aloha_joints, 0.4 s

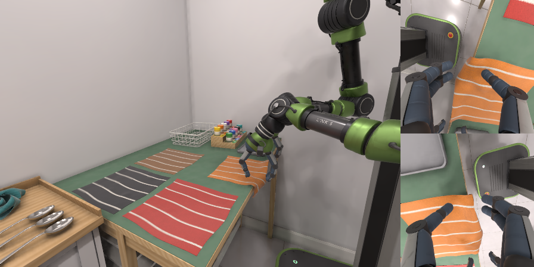R joints -42 -27 127 -31 -74 -129, 308 -92 821, 0 0 -100, -99 14 0, 52, tips 0 -35 145, 12 34 146, -12 34 147. L joints -37 -28 127 -28 -70 -133, 310 108 819, 0 0 -100, 99 12 0, 52, tips 0 35 145, 12 -34 147, -12 -34 146. Torso joints 632. Base. Camera 209 728 1127, 45 -86 -25, -89 -45 -4
[-0.653, -0.491, 2.220, -0.497, -1.230, -2.321, 0.41, 0.000, 0.035, 0.145, 0.012, -0.034, 0.147, -0.012, -0.034, 0.146, -0.725, -0.465, 2.210, -0.538, -1.287, -2.243, 0.41, 0.000, -0.035, 0.145, 0.012, 0.034, 0.146, -0.012, 0.034, 0.147, 0.632, 0.000, 0.000, 0.000]

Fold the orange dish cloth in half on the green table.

[-0.597, -0.442, 2.234, -0.460, -1.261, -2.404, 0.41, 0.000, 0.035, 0.145, 0.012, -0.034, 0.147, -0.012, -0.034, 0.146, -0.666, -0.416, 2.221, -0.504, -1.311, -2.325, 0.42, 0.000, -0.035, 0.145, 0.012, 0.034, 0.146, -0.012, 0.034, 0.147, 0.632, 0.000, 0.000, 0.000]
